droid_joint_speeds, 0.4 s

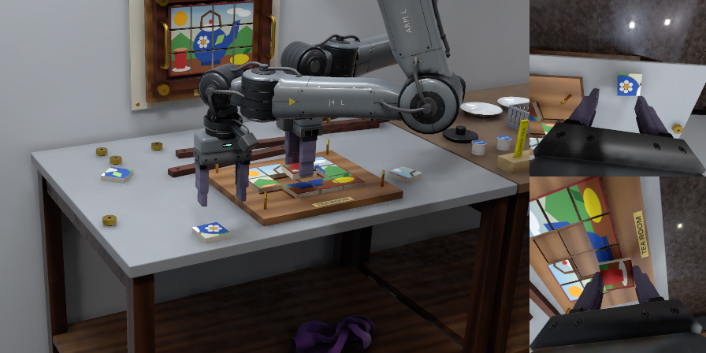R joints -2 10 -69 107 16 -97 9, 187 52 84, -1 0 -100, -70 71 0, 52. L joints -27 -3 4 119 -14 -91 -38, 272 243 73, 0 -1 -100, 73 68 0, 64. Torso joints 537. Base. Camera -310 1622 707, 32 -87 -37, -93 -35 3

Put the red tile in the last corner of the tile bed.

[0.02, -0.24, 0.20, -0.44, -0.14, 0.22, -0.28, 0.55, 0.11, 0.02, 0.10, -0.31, 0.13, 0.20, 0.14, 0.32, 0.000, 0.000, 0.000, 0.000]
